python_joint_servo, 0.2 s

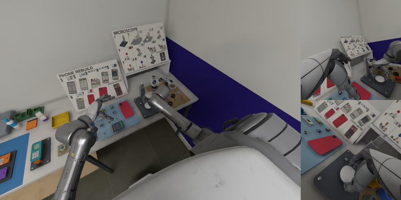R joints 8 23 -16 106 17 -69 13, 593 -283 53, 1 0 -100, 98 19 1, 53, tips 13 15 134, 26 84 136, 6 83 135, -11 46 60. L joints 11 14 -33 122 25 -47 25, 553 -31 222, 19 -65 -73, -80 33 -50, 104, tips 9 10 133, 25 -112 135, 7 -113 135, -11 -113 131. Torso joints 888. Base. Head -29 50. Camera 122 -38 742, 56 -31 -77, -49 -87 0
right.servo_j([0.141, 0.395, -0.273, 1.845, 0.294, -1.204, 0.227])
right.gripper.move(0.053)
right.move_thumb(0.013, 0.015, 0.134)
right.move_index(0.026, 0.084, 0.136)
right.move_middle(0.006, 0.083, 0.135)
right.move_ring(-0.011, 0.046, 0.060)
left.servo_j([0.184, 0.253, -0.582, 2.127, 0.429, -0.818, 0.437])
left.gripper.move(0.104)
left.move_thumb(0.009, 0.010, 0.133)
left.move_index(0.025, -0.112, 0.135)
left.move_middle(0.007, -0.113, 0.135)
left.move_ring(-0.011, -0.113, 0.131)
torso.move(0.888)
base.move(0.000, 0.000, 0.000)
head.move(-0.507, 0.873)

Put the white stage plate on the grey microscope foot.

right.servo_j([0.139, 0.392, -0.275, 1.829, 0.293, -1.187, 0.223])
right.gripper.move(0.038)
right.move_thumb(0.014, 0.027, 0.133)
right.move_index(0.025, 0.078, 0.135)
right.move_middle(0.006, 0.079, 0.134)
right.move_ring(-0.011, 0.046, 0.061)
head.move(-0.504, 0.873)
